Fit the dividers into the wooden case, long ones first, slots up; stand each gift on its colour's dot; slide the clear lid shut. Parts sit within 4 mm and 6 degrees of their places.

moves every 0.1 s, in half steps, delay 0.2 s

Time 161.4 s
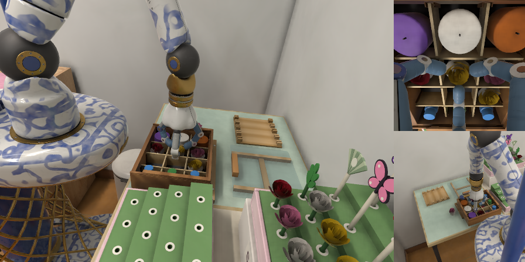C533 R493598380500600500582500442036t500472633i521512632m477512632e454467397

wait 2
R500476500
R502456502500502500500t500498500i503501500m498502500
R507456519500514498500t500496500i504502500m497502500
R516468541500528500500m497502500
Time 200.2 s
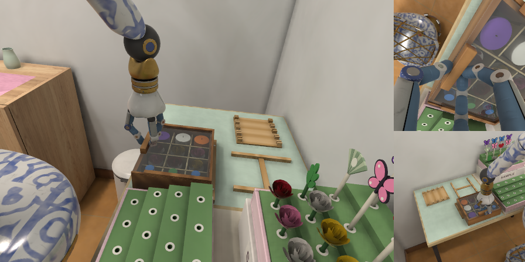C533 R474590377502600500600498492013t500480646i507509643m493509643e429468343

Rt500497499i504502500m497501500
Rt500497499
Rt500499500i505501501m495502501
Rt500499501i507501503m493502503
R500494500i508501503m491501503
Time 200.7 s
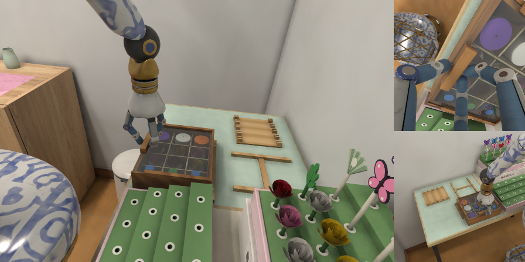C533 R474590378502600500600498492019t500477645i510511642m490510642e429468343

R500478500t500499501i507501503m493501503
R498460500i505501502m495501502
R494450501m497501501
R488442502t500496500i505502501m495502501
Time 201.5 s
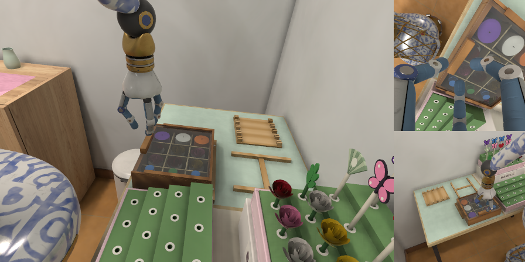C533 R471576378502600500600498492039t500472647i524514647m476514647e423462334

R494480501
hold
hold
hold
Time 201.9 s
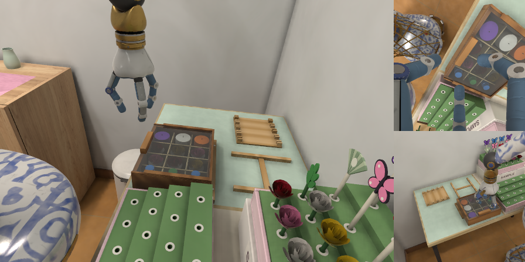C533 R467566378502600500600498492059t500462647i533519646m467519647e420459328

R506516499t500504500i497498500m503498500
R514534498500500498500t500505500i492495500m508495500
R521546497t500505500i496498500m504498500
R521546497499502496500t500505500i496498500m504498500
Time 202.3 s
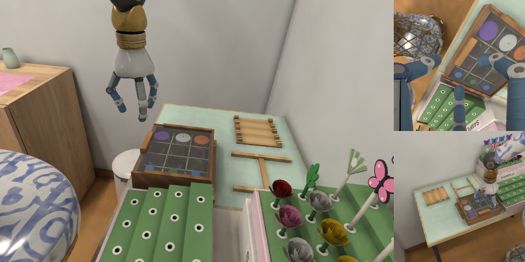C533 R468567378502600500600498492059t500463647i533519646m468519647e421459329

R519542497t500505500i496498500m504498500
R514532498t500505498i492496498m508496498
R508516499t500502500i499499500m501499500
Rt500505499i496497499m505497499
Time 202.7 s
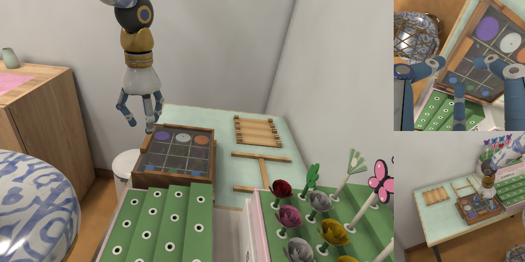C533 R472577378504600499599496491045t500470647i527515647m473515647e424463335

R500500500t500509497i491494496m509494496
Rt500499501i501501501m499501501
hold
Rt500494502
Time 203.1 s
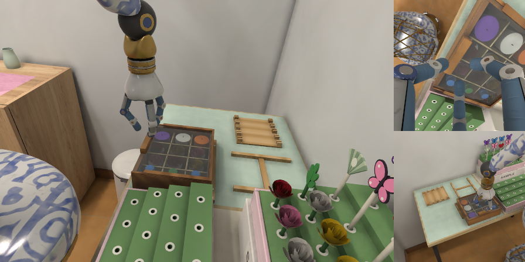C533 R473579378504600499599496491035t500474646i522513646m478513646e425464337

R500502500
R500516500
R500532500
R500536500
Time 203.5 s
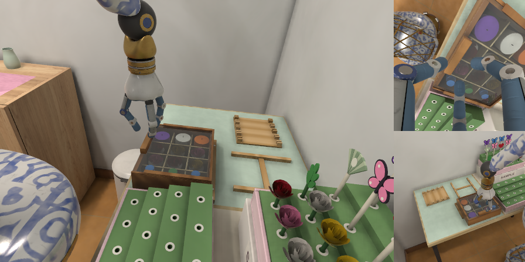C533 R473579378505600499599495491039t500472647i524514647m477514647e425464337

R498530500
R498526500
R500522498
R500512500
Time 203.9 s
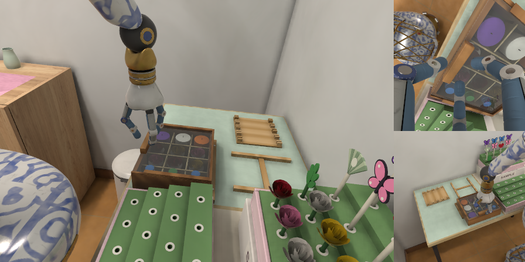C533 R473585378504600499599496491040t500472647i524514647m476514647e427466341

R500504500
hold
Rt500503500i497498500m503498500
Rt500508500i492496500m508495500
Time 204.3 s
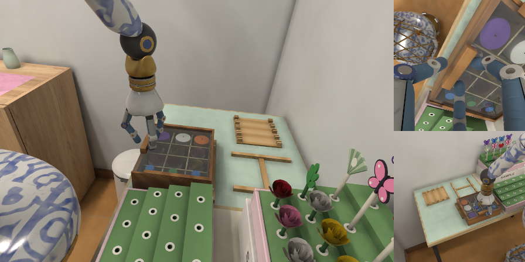C533 R473589378504600499599495491040t500472647i524514647m476514647e428467342

Rt500512500i489494500m511493500
Rt500505500i497498499m503498499
Rt500505498i492495496m508495496
Rt500512493i484490489m517490489
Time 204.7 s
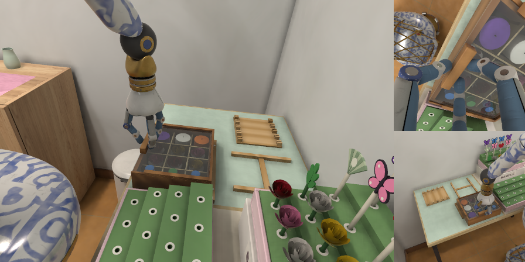C533 R473589378505600499599495491023t500480647i517510647m483510647e428467342

Rt500520488i476485483m525485482
Rt500521488i480486485m520486485
Rt500523487i485486489m514485489
Rt500521489i483486487m516486487
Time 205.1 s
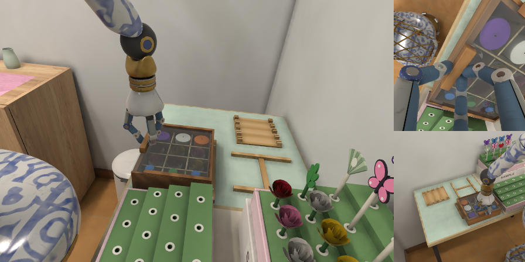C533 R473589378504600499599496491010t500482645i507508642m494508642e428467342

Rm517486487
hold
hold
R500498500500500498500
hold
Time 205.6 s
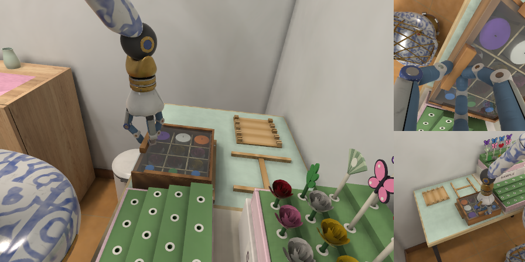C533 R473589378504600499599496491009t500482645i506508642m494508642e428467342

hold
R490500500e487500504
R480500501
R469500501
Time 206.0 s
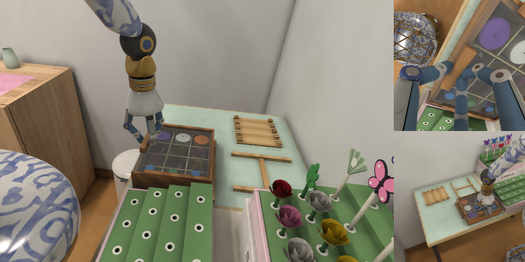C533 R473589378505600500599495491009t500482645i506508642m494508642e428467342

R463500502
R451498504
R441498505
R438498506
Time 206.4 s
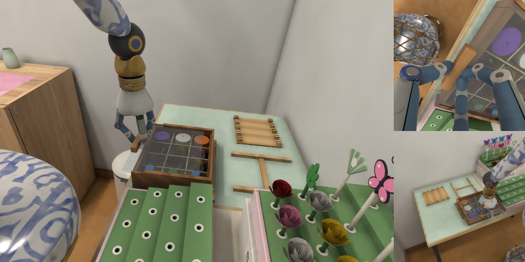C533 R466589378505600500599495491009t500482645i506508642m494508642e424467342

R438498506
R438498506
R439498504
R439498504
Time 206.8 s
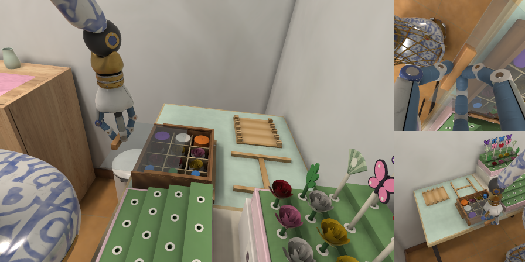C533 R453589380505600500599495491009t500482645i506508642m494508642e418464340

R438498506
R438498506
R441498505
R455490503
